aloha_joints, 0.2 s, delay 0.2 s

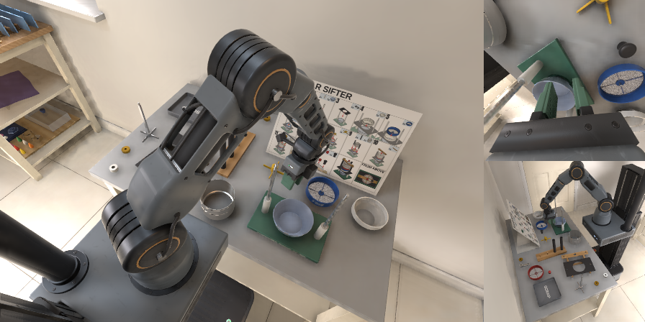R joints 26 37 105 -2 50 -92, 427 -188 113, -21 7 -98, 90 -38 -22, 29. Torso joints 509. Base. Camera -36 -217 741, 57 25 -78, 45 -89 5
[0.457, 0.652, 1.830, -0.043, 0.878, -1.602, 0.31, 0.509, 0.000, 0.000, 0.000]

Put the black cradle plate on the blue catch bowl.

[0.244, 0.466, 1.989, 0.021, 0.913, -1.449, 0.31, 0.509, 0.000, 0.000, -0.001]
